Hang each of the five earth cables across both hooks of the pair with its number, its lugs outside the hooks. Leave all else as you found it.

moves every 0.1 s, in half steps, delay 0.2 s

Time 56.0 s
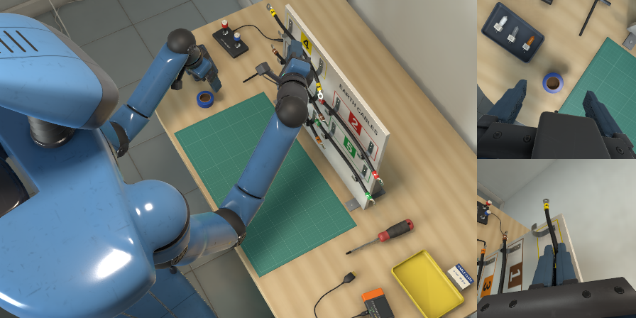C560 R530851539507516598536408513008e486883426 L467919562519596519577497436094e409893494

R502536501
R500544500
R498540499
R498530499
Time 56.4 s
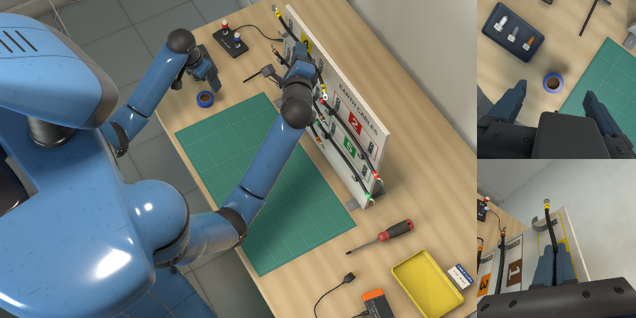C560 R533856540508516598536407512008e486884426 L467919562519596519577497436094e409893494

R500516500
hold
hold
hold
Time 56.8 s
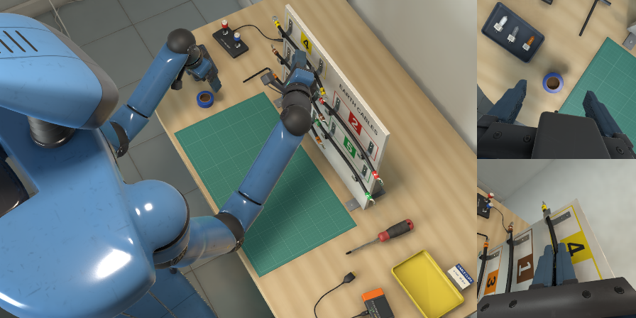C560 R533862541508516598536407512008e485885424 L467919562519596519577497436094e409893494

R498500499500500500512
hold
hold
hold
